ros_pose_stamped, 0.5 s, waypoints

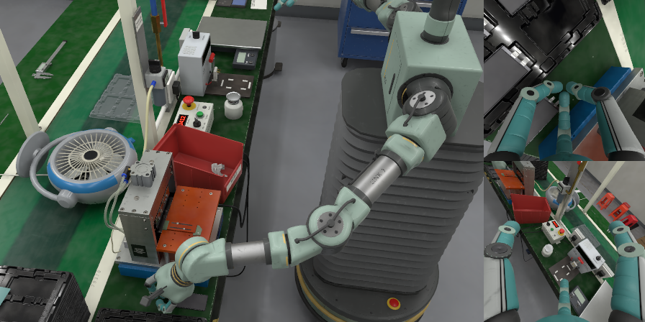R 447 -296 407, 67 57 -48, 60 -79 -9, 142, tips 0 -82 147, 71 41 147, -71 41 147. L 632 564 22, 47 -6 -88, 88 -12 47, 7, tips 0 12 147, 10 -6 147, -10 -6 147. Camera 363 1104 1061, 9 -70 -71, -99 -14 1
right_pose: {position: {x: 0.4466, y: -0.2959, z: 0.4065}, orientation: {x: -0.823, y: -0.254, z: -0.468, w: 0.199}}
right_gripper: {position: 0.1421}
right_thumb: {thumb_x: 0.0000, thumb_y: -0.0818, thumb_z: 0.1467}
right_index: {index_x: 0.0707, index_y: 0.0408, index_z: 0.1467}
right_middle: {middle_x: -0.0707, middle_y: 0.0408, middle_z: 0.1467}
left_pose: {position: {x: 0.6318, y: 0.5641, z: 0.0215}, orientation: {x: 0.729, y: 0.640, z: 0.160, w: 0.181}}
left_gripper: {position: 0.0074}
left_thumb: {thumb_x: 0.0000, thumb_y: 0.0117, thumb_z: 0.1467}
left_index: {index_x: 0.0103, index_y: -0.0057, index_z: 0.1468}
left_middle: {middle_x: -0.0100, middle_y: -0.0060, middle_z: 0.1468}

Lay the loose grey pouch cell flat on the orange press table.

right_pose: {position: {x: 0.4461, y: -0.2959, z: 0.4067}, orientation: {x: -0.822, y: -0.254, z: -0.468, w: 0.199}}
left_pose: {position: {x: 0.5815, y: 0.5640, z: 0.0177}, orientation: {x: 0.729, y: 0.640, z: 0.160, w: 0.181}}
left_gripper: {position: 0.0075}
left_index: {index_x: 0.0104, index_y: -0.0061, index_z: 0.1472}
left_middle: {middle_x: -0.0102, middle_y: -0.0062, middle_z: 0.1469}
